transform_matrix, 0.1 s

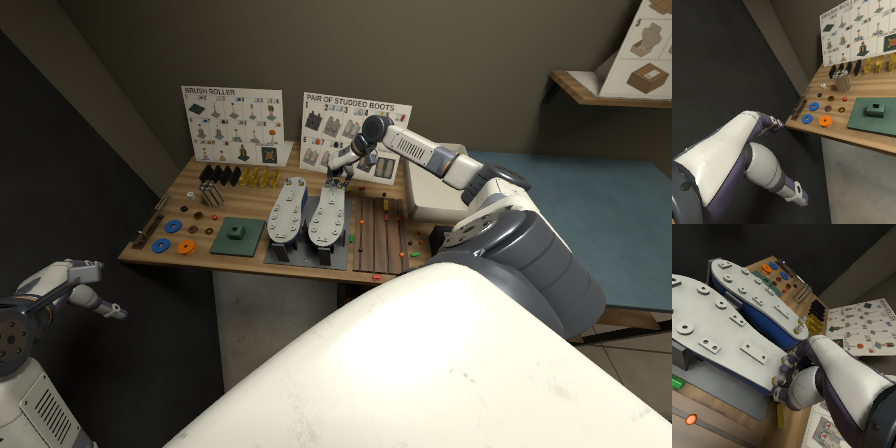R 531 -411 130, -1 0 -100, 69 73 0, 11, tips 14 28 124, 15 66 126, 7 42 71, -10 41 62, -22 40 57. L 497 197 253, 18 -9 -98, -98 -8 -18, 96, tips 15 12 123, 21 -106 124, 4 -106 125, -13 -107 122, -28 -104 102. Base. Head -40 54. Camera 106 -46 672, 45 -37 -81, -64 -77 0
right matrix: -0.726 0.688 -0.005 0.531 0.688 0.726 0.005 -0.411 0.007 0.000 -1.000 0.130; gripper: 0.011; thumb: 0.014 0.028 0.124; index: 0.015 0.066 0.126; middle: 0.007 0.042 0.071; ring: -0.010 0.041 0.062; little: -0.022 0.040 0.057
left matrix: 0.066 -0.981 0.184 0.497 -0.992 -0.085 -0.093 0.197 0.107 -0.176 -0.979 0.253; gripper: 0.096; thumb: 0.015 0.012 0.123; index: 0.021 -0.106 0.124; middle: 0.004 -0.106 0.125; ring: -0.013 -0.107 0.122; little: -0.028 -0.104 0.102
base: 0.000 0.000 0.000
head: -0.689 0.948

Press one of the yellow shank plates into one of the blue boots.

right matrix: -0.726 0.688 -0.005 0.531 0.688 0.726 0.005 -0.411 0.007 0.000 -1.000 0.137; thumb: 0.015 0.028 0.124; middle: 0.007 0.043 0.073; ring: -0.010 0.041 0.063; little: -0.022 0.040 0.059
